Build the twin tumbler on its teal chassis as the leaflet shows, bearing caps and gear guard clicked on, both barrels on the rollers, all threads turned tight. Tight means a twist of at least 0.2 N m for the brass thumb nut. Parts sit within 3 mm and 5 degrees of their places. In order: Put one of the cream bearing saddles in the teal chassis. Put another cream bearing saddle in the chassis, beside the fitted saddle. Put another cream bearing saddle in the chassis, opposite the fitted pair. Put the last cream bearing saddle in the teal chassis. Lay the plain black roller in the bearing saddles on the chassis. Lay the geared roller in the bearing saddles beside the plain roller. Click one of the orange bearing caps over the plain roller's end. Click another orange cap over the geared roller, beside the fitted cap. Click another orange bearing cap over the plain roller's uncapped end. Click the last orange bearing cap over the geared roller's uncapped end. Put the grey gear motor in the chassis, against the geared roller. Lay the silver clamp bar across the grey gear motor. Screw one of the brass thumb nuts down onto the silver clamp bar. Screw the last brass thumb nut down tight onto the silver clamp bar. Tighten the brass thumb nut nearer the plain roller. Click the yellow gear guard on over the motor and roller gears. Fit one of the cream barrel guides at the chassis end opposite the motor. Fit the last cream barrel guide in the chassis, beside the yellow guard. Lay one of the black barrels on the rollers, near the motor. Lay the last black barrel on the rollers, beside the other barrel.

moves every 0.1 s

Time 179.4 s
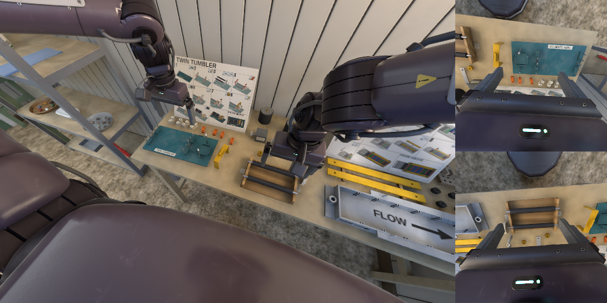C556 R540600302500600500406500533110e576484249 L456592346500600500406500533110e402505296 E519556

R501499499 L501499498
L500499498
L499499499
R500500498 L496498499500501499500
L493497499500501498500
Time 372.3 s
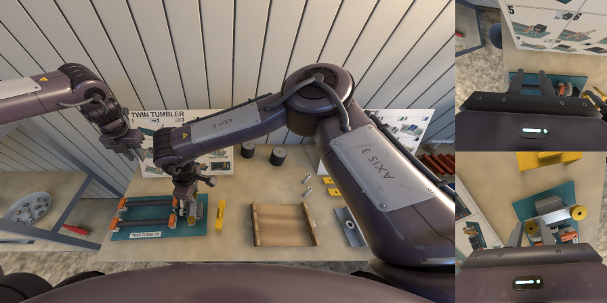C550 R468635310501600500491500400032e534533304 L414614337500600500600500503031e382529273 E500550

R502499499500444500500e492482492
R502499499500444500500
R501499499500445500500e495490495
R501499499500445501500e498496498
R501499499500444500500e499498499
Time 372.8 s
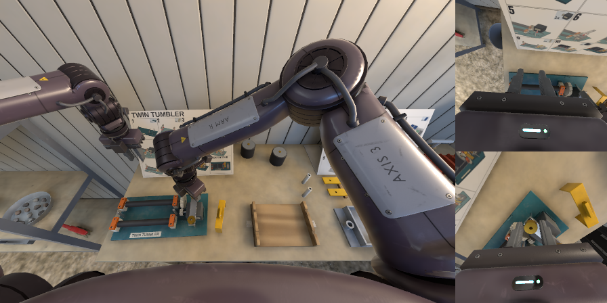C550 R468635310501600501583500444032e532526301 L414614337500600500600500503031e382529273 E500550

R501499499500444500500e499501500
R500499499500444500500e500500500
R501499499500444500500e500502501
R501499499500444500500e500500500
R501500499500444500500e500503501
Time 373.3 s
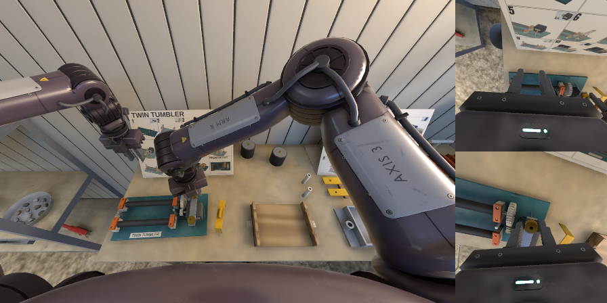C550 R468635310500600501588500548032e532525301 L414615337500600500600500503031e382529273 E500550

R501500499500444500500e500502501
R501499499500445500500e498499499
R501499499500444500500e498499499
R501499499500444500500e500503501
R501499499500444500500e500503501
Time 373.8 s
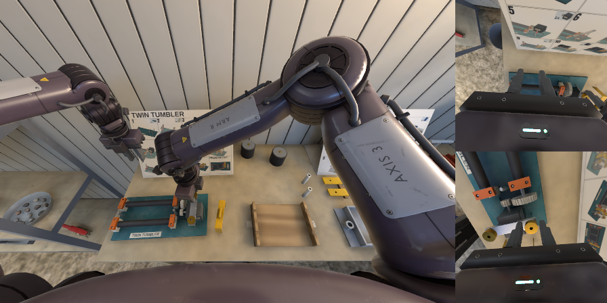C550 R468635310500600500499500600032e532525301 L414615337500600500600500503031e382529273 E500550

R501500499500444500500e499502500
R501500499500444500500e497500499
R501499499499444500500e498501500
R501499499499445500500
R501499498500445500500
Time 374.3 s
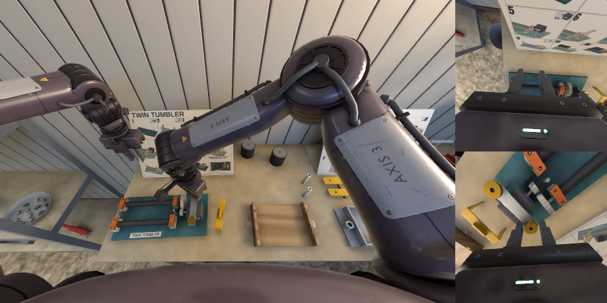C550 R468635310500600499411500546032e531524300 L414615337500600500600500503031e382529273 E500550

R502499498501457500500
R502499498500480500500
R501500499
R501500500500500500500
hold
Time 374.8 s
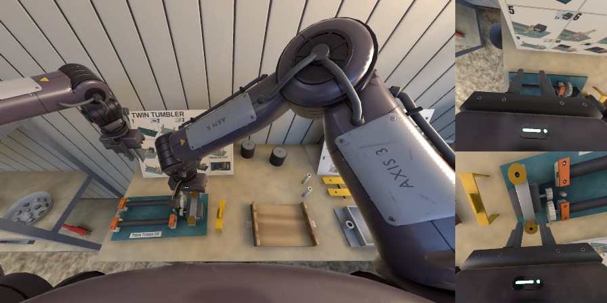C550 R468635310500600499400500508032e529521298 L414615337500600500600500503031e382529273 E500550

R501499499500500500468
hold
hold
hold
hold
hold
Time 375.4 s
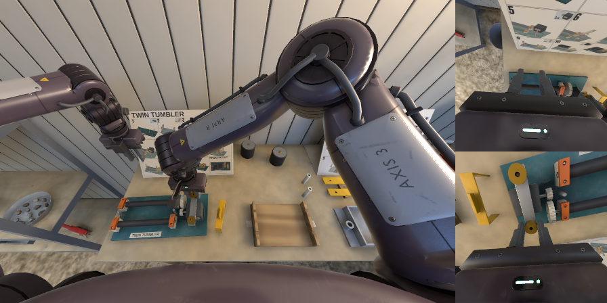C550 R468635310501600499400501508025e529521298 L414615337500600500600500503031e382529273 E500550

R501499499500513500500
R501499499500536500500
R501499499500551500500
R501499499500555500500
R501499499500556500500
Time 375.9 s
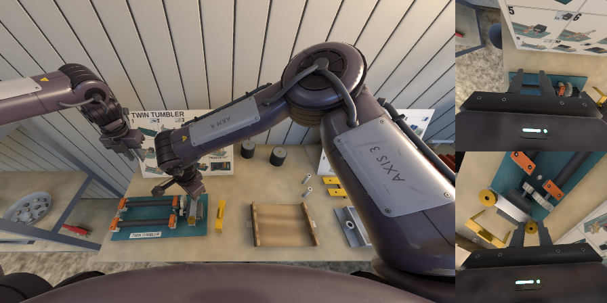C550 R468635309500600499436501577025e532527302 L414615337500600500600500503031e382529272 E500550

R501499499501556500500
R501499499501556500500
R501500499500556501500
R501500499500555501500
R501500499500555500500
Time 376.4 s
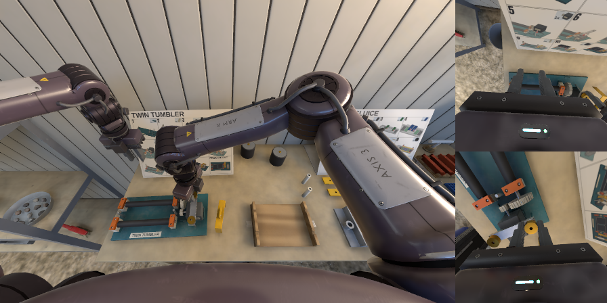C550 R468635310500600500537500593025e537537306 L414615337500600500600500503031e382529273 E500550

R501500499500556500500e499508501
R501500499501556500500e499502500
R501500499501555500500e499502500
R501500499500555500500e497499499
R501500498500556500500e496501499
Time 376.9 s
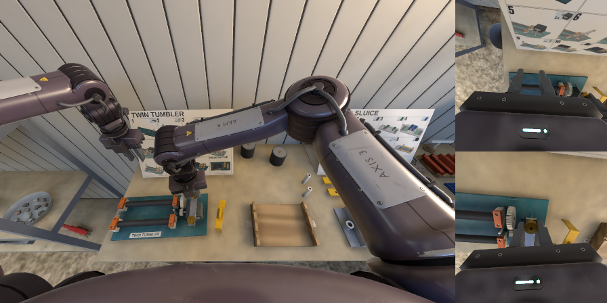C550 R468635310500600501599500511025e537539307 L414614337500600500600500503031e382529273 E500550

R501500498500556500500e496501499
R501500498500556500500e497499499
R501500498500556500500e496501499
R501500498500555500500e496500499
R501500499500555500500e498503500
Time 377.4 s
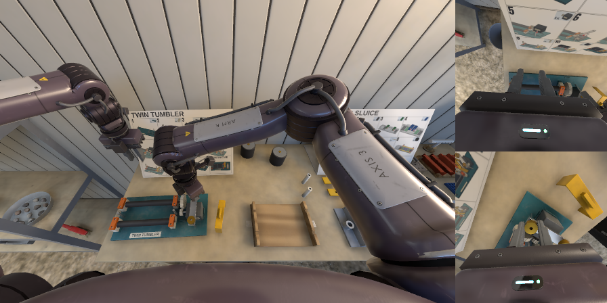C550 R468635310501600500557500418025e536539306 L414614337500600500600500503031e382529272 E500550

R501500499500556500500e498503500
R501500499500556500500e497499499
R501500499500556500500e499502500
R501500499500556500500e499502500
R501500499500556500500e498504500
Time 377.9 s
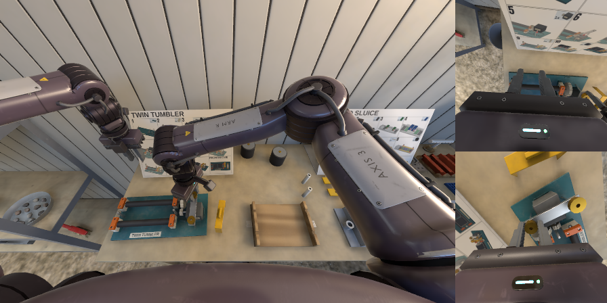C550 R468635310501600500454500411025e536539306 L414615337500600500600500503031e382529273 E500550

R501500499500556500500e498504500
R501500499500542500500e499501500
R501500499500520500500
hold
hold
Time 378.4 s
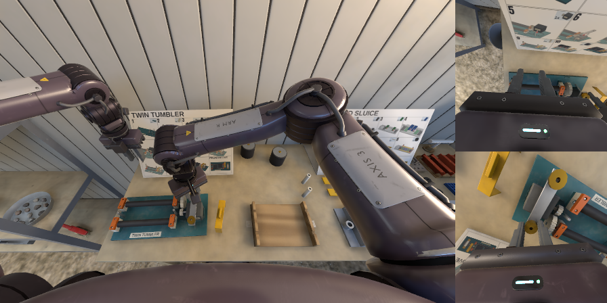C550 R468635310501600499417500444025e537540307 L414615337500600500600500503031e382529273 E500550

hold
R501499499500500500510
R501499499500500500507
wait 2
R501500498501487500500
R501500498501464500500
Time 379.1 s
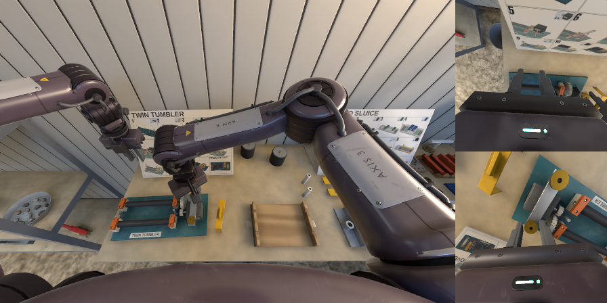C550 R468635310501600499418500442032e536539306 L414615337500600500600500503031e382529273 E500550

R501499499500449500500e493484495
R501499500500444500500
R501499499500444500500
R502499499500444500500e491483492
R502499499500444500500
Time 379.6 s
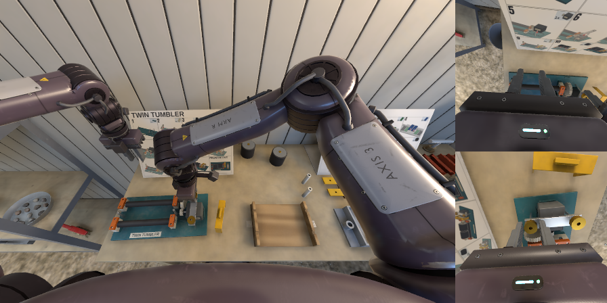C550 R468635310501600500515500401032e533530303 L414615337500600500600500503031e382529273 E500550

R501499499500444500500e493489494
R501499499500444500500e495495497
R501499499500445500500e498498499
R501500499500444500500e499501500
R501500499500444500500e499501500
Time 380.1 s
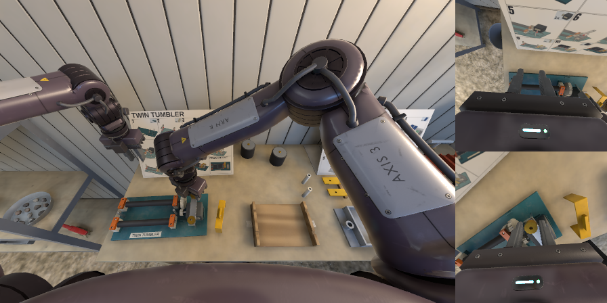C550 R468635310501600501594500467032e532526301 L414615337500600500600500503031e382529273 E500550

R501499499500444500500e499499499
R501499499500444500500e500500500
R501499499500444500500e501503501
R501499499500444500500e500503501
R501499499500445500500e498499499
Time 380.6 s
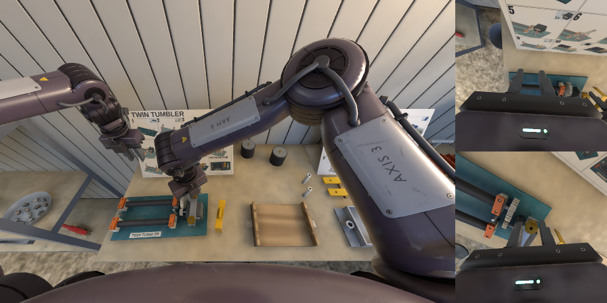C550 R468635310500600500573500568032e532526301 L414614337500600500600500503031e382529273 E500550

R501499499500445500500e499500500
R501499499500444500500e499501500
R501499499500444500500e499502500
R501500499500444500500e498502500
R501500499499444500500e499501500
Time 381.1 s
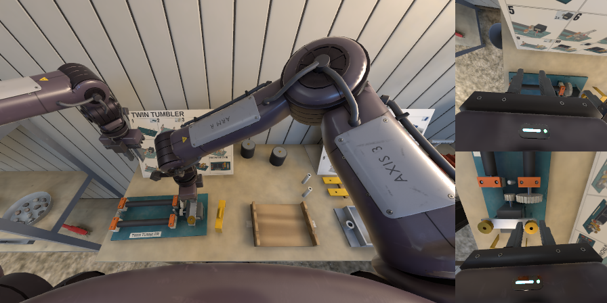C550 R468635310500600500475500597032e532525301 L414614337500600500600500503031e382529273 E500550

R501499499499444500500e499503501
R501499499500444500500e498501500
R501499499500444500500e497498498
R501499498500444500500
R501499498500457500500
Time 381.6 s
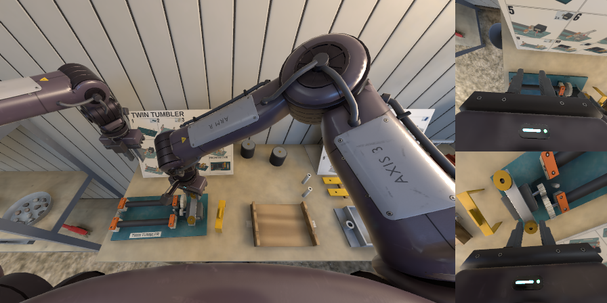C550 R468635309500600499403500523032e530523300 L414615337500600500600500503031e382529272 E500550

R501499499500480500500
R502500499
hold
hold
R501499499500500500468
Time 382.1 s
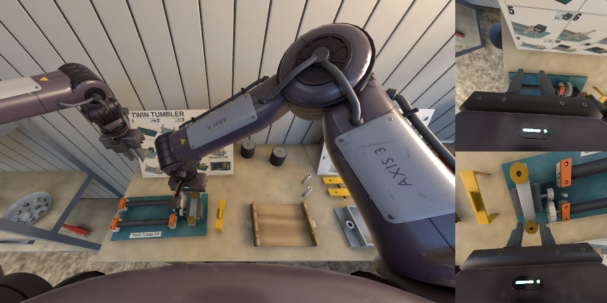C550 R468635310501600499400501506032e530522299 L414614337500600500600500503031e382529273 E500550

hold
hold
hold
hold
hold
R501499499500511500500
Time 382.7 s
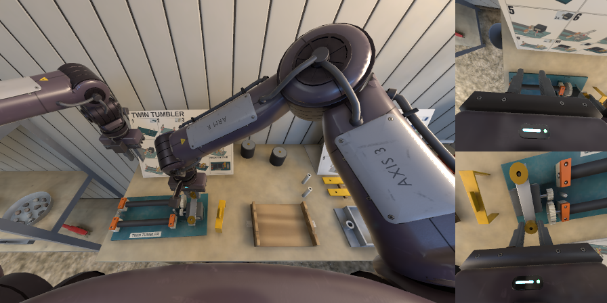C550 R468635310501600499400501505025e530522299 L414614337500600500600500503031e382529273 E500550

R501499499500531500500
R501499499500544500500
R501499499500547500500
R501499499500548500500
R501499499501548500500
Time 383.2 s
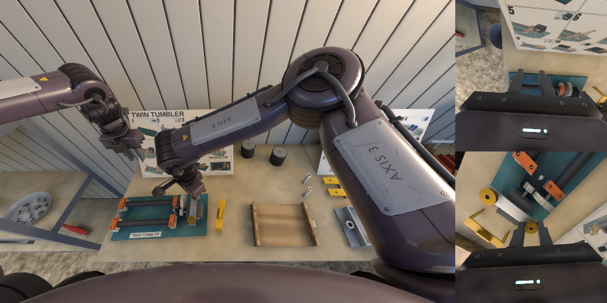C550 R468635309500600499433501574025e534529303 L414614337500600500600500503031e382529273 E500550

R501499499501548500500
R501499499500548500500
R501499499500547501500
R501499499501548501500
R501499499500548500500
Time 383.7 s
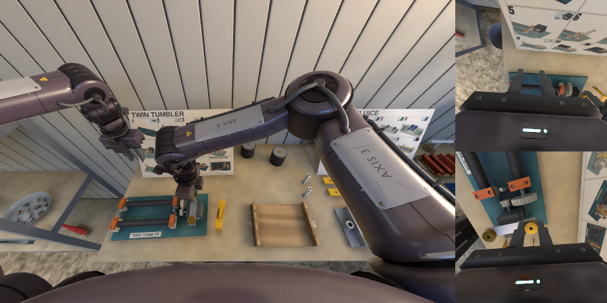C550 R468635310499600500519500598025e537538306 L414614337500600500600500503031e382529272 E500550

R501499499500547500500e500505501
R501499499500548500500e499501500
R501499499500548500500e497499499
R501499499501547500500
R501499499501548500500e497500499
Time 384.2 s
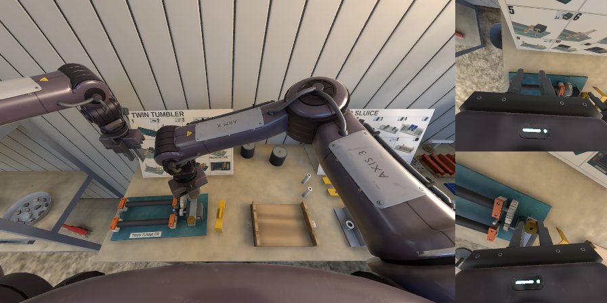C550 R468635310500600501590500544025e537540307 L414615337500600500600500503031e382529273 E500550

R501499499500548500500e497499499
R501499499500547500500e497499499
R501499499500548500500e497498499
R501499499500548500500e497499499
R501499499500548500500e499501500
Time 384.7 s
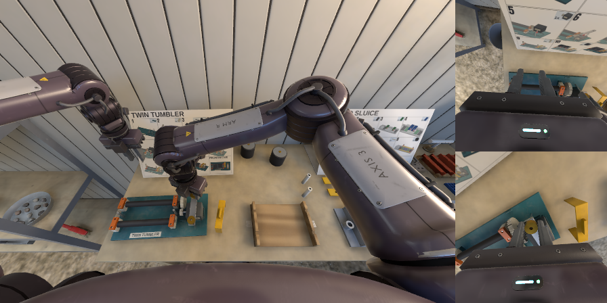C550 R468635310500600500589500455025e536539306 L414615337500600500600500503031e382529273 E500550

R501499499501549500500e499502500
R501499498501549500500e499502500
R501499498500548500500e499502500
R501499499500549500500e497498499
R502499499500549500500e499501500
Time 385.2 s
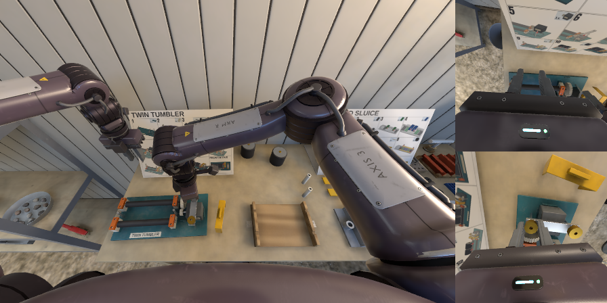C550 R468635309501600500518500402026e536539306 L414615337500600500600500503031e382529272 E500550

R502499499500537500500
R502500499500518500500
hold
R501500499
hold
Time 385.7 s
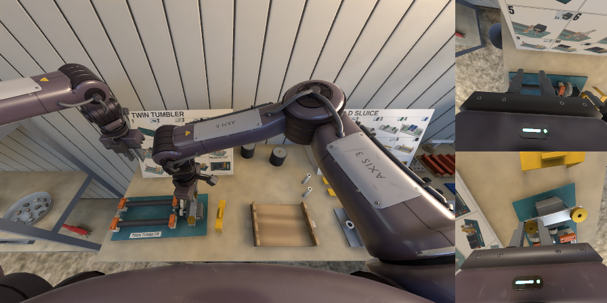C550 R468635310501600500484500401025e536541307 L414615337500600500600500503031e382529273 E500550

R501500499501509500500e496495498
R501500499501522500500e497493498
R501500499500531501500
R501499499500534501500e500500500
R502499498500535500500
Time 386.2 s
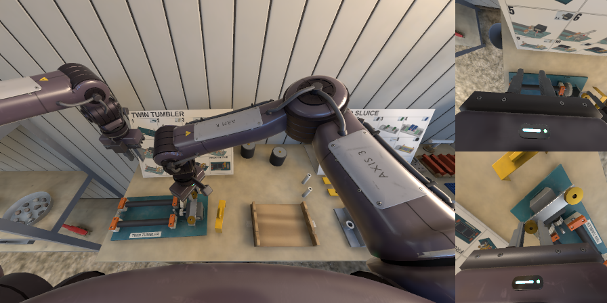C550 R468635309501600500441500419026e536539306 L414614337500600500600500503031e382529272 E500550

R501499498500535500500e500506501
R501499499500527500500
R501499499500512500500
R501499499500503500500
hold
hold
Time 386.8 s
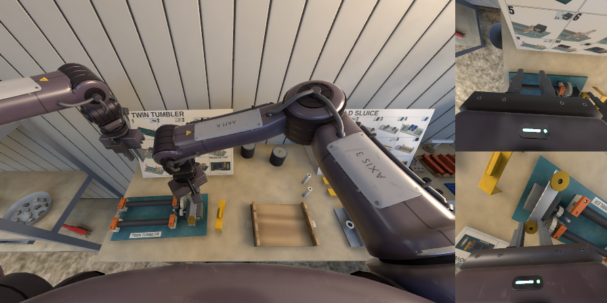C550 R468635309501600499419500441025e537541307 L414615337500600500600500503031e382529273 E500550

R501500499501501500512
hold
hold
hold
hold
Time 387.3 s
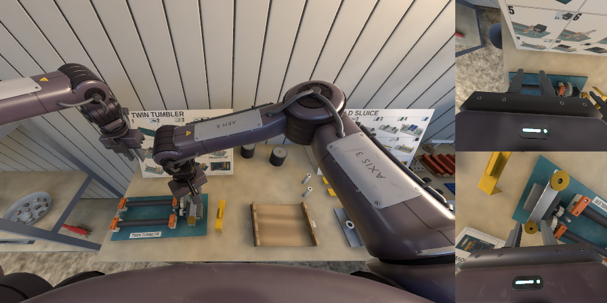C550 R468635310501600500419501442037e537541307 L414615337500600500600500503031e382529273 E500550

R501499499500500500500
R501495499
R501490499
R501486498500496500500
R501484497500489500500e499485497
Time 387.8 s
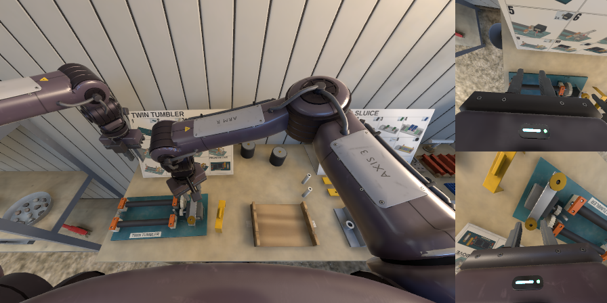C550 R468631309501600500422501438037e537539307 L414615337500600500600500503031e382529272 E500550

R501488496500476500500e496476494
R501495493500461500500e494477493
R501498492500452500500e496486495
R502499492500449500500
R502499493500448500500
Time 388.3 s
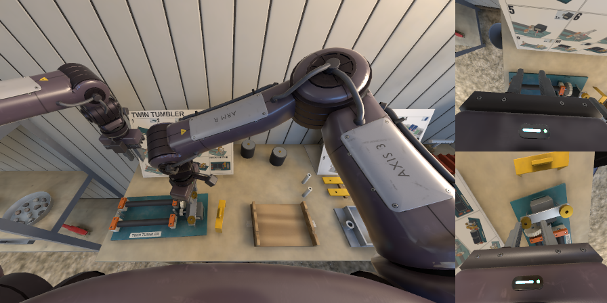C550 R468629306501600500492501400037e536529304 L414614337500600500600500503031e382529273 E500550

R501499493500448500500
R501500492500448500500e493484492
R501499491500447500500e493483491
R502499492500447500500e493485491
R502499493500448500500e493485490
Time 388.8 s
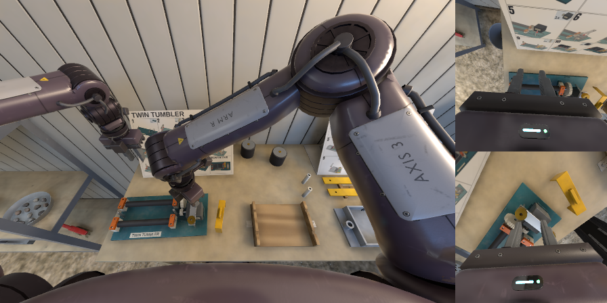C550 R468629303500600501581500441037e533520299 L414615337500600500600500503031e382529273 E500550

R501499492499448500500e492485489
R501499492500448500500e494490492
R502499492500448500500e499497498
R502499492500448500500e500500500
R501500492500448500500e498499499
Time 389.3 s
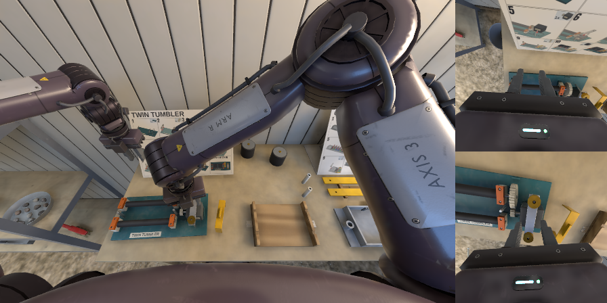C550 R468629299500600501593500538037e531515296 L414614337500600500600500503031e382529273 E500550

R501500492500447500500e498501500
R501499492499447500500e498499498
R501499492499448500500e499499499
R502499492500448500500e498499499
R502499492500448500500e498500499
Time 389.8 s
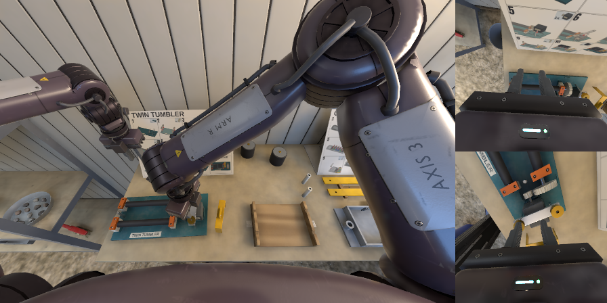C550 R469629295500600500517500599037e530514295 L414615337500600500600500503031e382529273 E500550

R501500492500447500500e499502501
R501499493500448500500e500504502
R502499493500448500500e500503502
R502500492500447500500e498501500
R501500491500447500500e498501500
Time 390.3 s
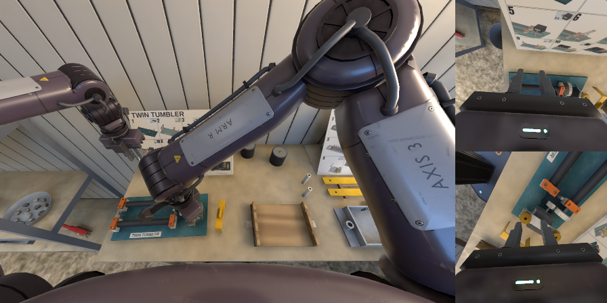C550 R469629291500600500424500565037e530514295 L414615337500600500600500503031e382529273 E500550

R501499491500448500500e499503501
R501499493500451500500e499502501
R502501494500454500500e500505503
R502505494500465500500e498507503
R501511496500481500500e495510503
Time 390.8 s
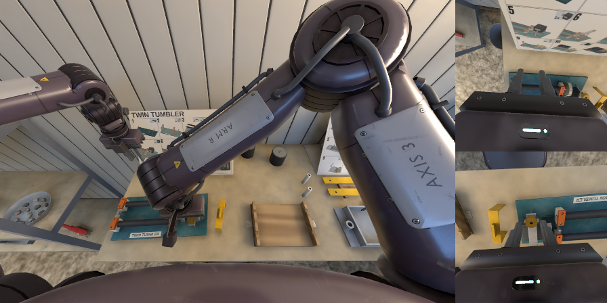C550 R469630288500600500400500491037e530516296 L414615337500600500600500503031e382529273 E500550

R501514498500492500500e495514505
R501512499e498515507
R501507499e499511505
R501503499500500500500e499505502
Re499502500
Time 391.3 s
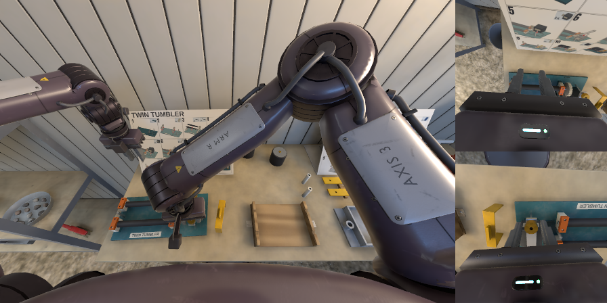C550 R469635288500600500401500487037e529521298 L414615337500600500600500503031e382529273 E500550

R501499499
hold
R501499499500500500464
hold
hold
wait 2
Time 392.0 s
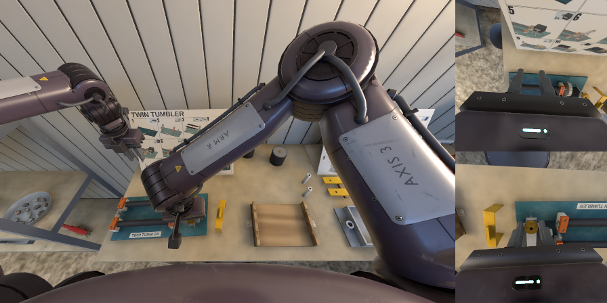C550 R469635288501600500401501487025e529521298 L414614337500600500600500503031e382529273 E500550

hold
hold
hold
R501499499501511500500
R501499499501531500500
R501499499500544500500
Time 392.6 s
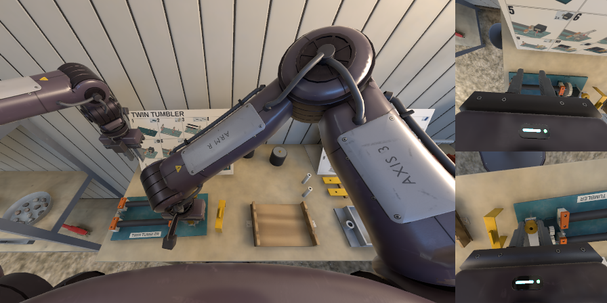C550 R469635288501600501400500509025e530523300 L414614337500600500600500503031e382529273 E500550

R501499499500547500500
R501499499500548500500
R501499499500548500500
R501499499500547501500
R501499499500548500500
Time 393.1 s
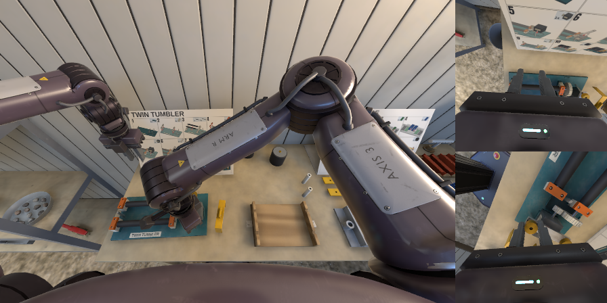C550 R469635288500600500446500584025e533532304 L414614337500600500600500503031e382529273 E500550

R501499499500548500500
R501499499500548500500
R501499499500548500500
R501499499500548500500e501502501
R501499499500548500500
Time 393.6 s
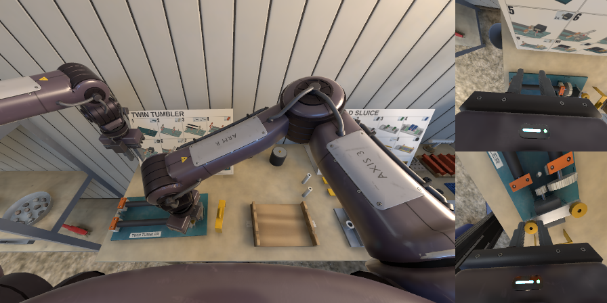C550 R469635288500600499535501594025e535538306 L414614337500600500600500503031e382529273 E500550

R501499499501548500500e500498500
R501499499501548500500e498498499
R501499499500548500500e499497499
R501499499500549500500e500500500
R501499498500549500500e499502500
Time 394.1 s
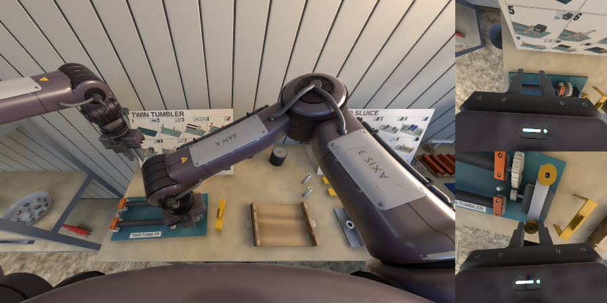C550 R469635288500600500596500530026e535538306 L414614337500600500600500503031e382529273 E500550

R501500498500549500500e499501500
R501500499500549500500
R501500499500548500500e500500500
R501500500501548500500
R501499499501549500500e498499499
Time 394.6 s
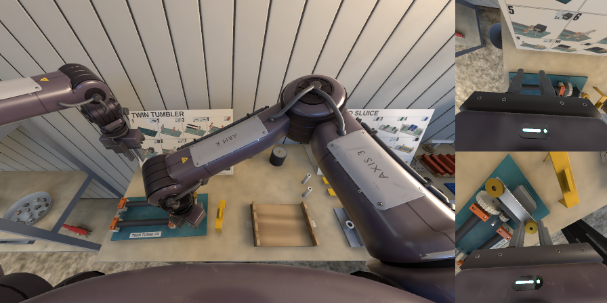C550 R469635288500600500581500442025e535539306 L414615337500600500600500503031e382529273 E500550

R501499498500549500500e498498499
R501500499500548500500e498498499
R501500499500548501500e500501500
R502499499500537501500
R502499499500519500500
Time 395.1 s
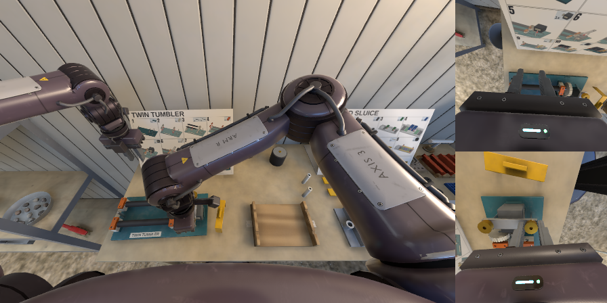C550 R469635288500600500510500400026e535539306 L414614337500600500600500503031e382529273 E500550

hold
hold
R501499499500515500500e499495499
R501499499500529500500e497495498
R501499499500533500500
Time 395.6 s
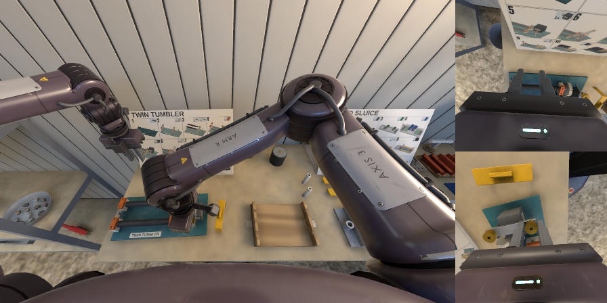C550 R469635288500600500483500401025e534538306 L414614337500600500600500503031e382529273 E500550

R500499499500535500500
R501500499500535500500e500506501
R501500499500532500500e498496499
R501500499501520500500
hold
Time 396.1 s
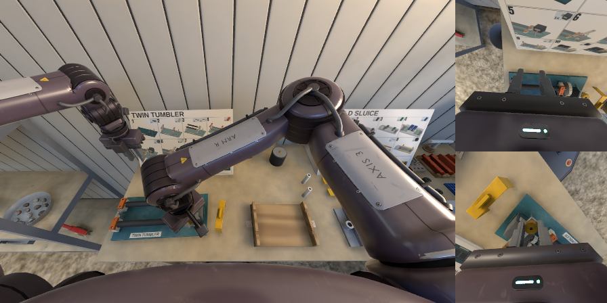C550 R469635288501600500434501425025e534539306 L414615337500600500600500503031e382529273 E500550

hold
hold
R501499499500501500510 L501499499500500500496
hold
hold
hold
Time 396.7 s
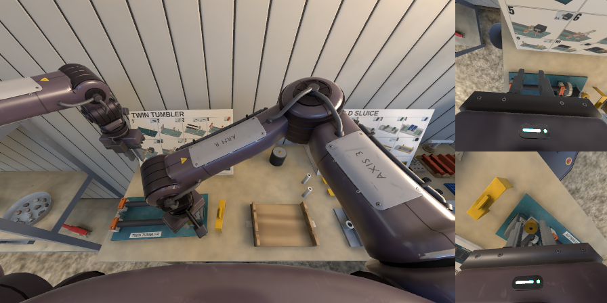C550 R469635288501600500433501426035e534539306 L414615337500600500600500503027e382529273 E500550

hold
R501500499
R501497499 L504499497
R501491499 L509500494
R504481499e505487499 L518502490500501500500
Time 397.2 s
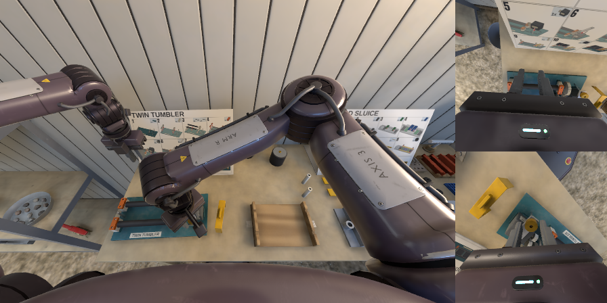C550 R469633288501600500433501426035e535538306 L417615336500600500600500503027e382529273 E500550

R508471500e510473497 L529505484500502500500
R518470501e519470497 L538506479500502500500
R530476502e530479500 L543507475500502500500
R541485505e540489503 L546508474500503500500
R548494506e547495503 L547508475500503500500
